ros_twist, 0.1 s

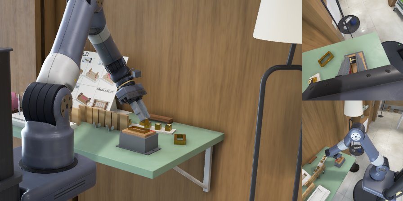R 509 -40 122, -3 -62 -79, -100 4 1, 21. Base. Camera -878 -872 580, 84 49 -24, 51 -86 4

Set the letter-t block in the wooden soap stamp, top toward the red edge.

twist: {linear: {x: 0.003, y: 0.001, z: 0.001}, angular: {x: 0.00, y: 0.00, z: 0.00}}
gripper: {position: 0.000}
cmd_vel: {linear: {x: 0.000, y: 0.000}, angular: {z: 0.00}}
